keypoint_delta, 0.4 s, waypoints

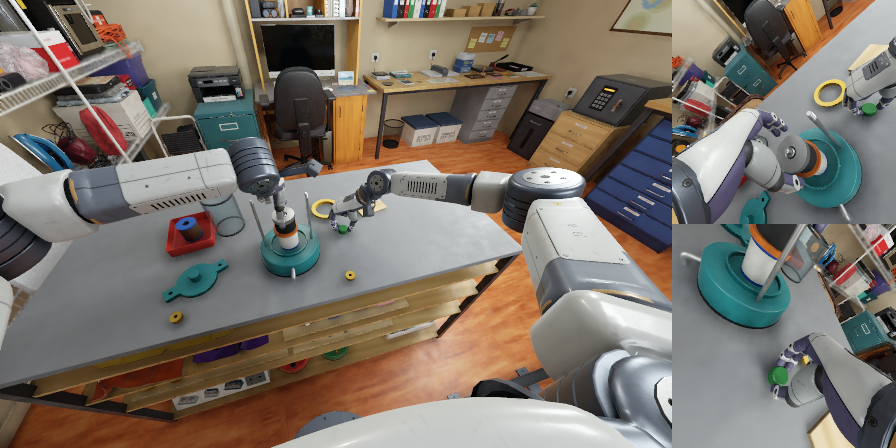R 24 545 526, 0 100 1, -96 -1 29, 27, tips 15 26 125, 24 67 126, 6 67 126, -10 40 66, -21 39 59. L -143 393 436, 0 100 0, 20 0 -98, 76, tips 15 -1 125, 24 -92 126, 6 -92 126, -10 -42 57, -22 -40 52. Base. Camera 567, 0 71 70, 100 0 0

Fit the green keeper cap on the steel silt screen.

R500500500484501505516501495t502522493i499491497m500491496r500500497l501500497 L461427518478501481521500525t500513499i500485499m500484500r500501505l501501505
